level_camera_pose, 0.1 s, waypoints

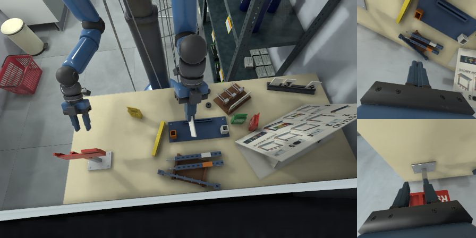R -463 712 267, -1 74 -67, 100 7 7, 36. L 6 565 244, -5 86 -50, 94 21 27, 3. Base. Camera 848, -5 92 38, 100 6 0
R384678317499574433600507507036 L501641311495586450594521527003 B500500500

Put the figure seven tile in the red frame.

L488639307485587453583537542000
